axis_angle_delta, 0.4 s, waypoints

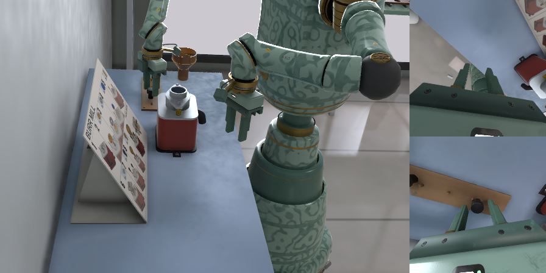R 440 -231 823, 0 -1 -100, -27 96 -1, 46. L 376 318 985, 0 0 -100, 31 -95 0, 37. Base. Camera 878 1327 1677, -32 -78 -54, -94 33 8

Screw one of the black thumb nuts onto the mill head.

right position: 0.1 0.0 -0.1; rotation: 0.97 0.23 0.02 0.5; gripper: 2.0
left position: 0.0 0.0 0.0
base: 0.0 0.0 0.0
